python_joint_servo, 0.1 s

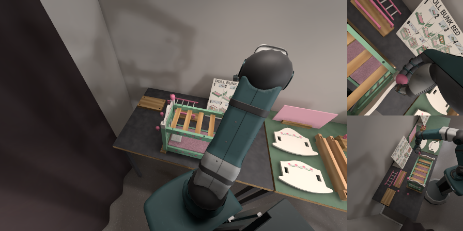R joints 57 27 93 60 -19, 320 -400 338, -48 37 -80, 63 -49 -60, 23, tips 15 28 124, 21 66 125, 4 66 125. Torso joints 727. Base. Camera 9 139 895, 57 -29 -77, -45 -89 0
arm.servo_j([1.001, 0.472, 1.618, 1.053, -0.339])
arm.gripper.move(0.023)
arm.move_thumb(0.015, 0.028, 0.124)
arm.move_index(0.021, 0.066, 0.125)
arm.move_middle(0.004, 0.066, 0.125)
torso.move(0.727)
base.move(0.000, 0.000, 0.000)

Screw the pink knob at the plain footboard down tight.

arm.servo_j([1.041, 0.458, 1.643, 1.043, 0.145])
arm.gripper.move(0.008)
arm.move_thumb(0.016, 0.039, 0.121)
arm.move_index(0.021, 0.061, 0.123)
arm.move_middle(0.005, 0.062, 0.124)
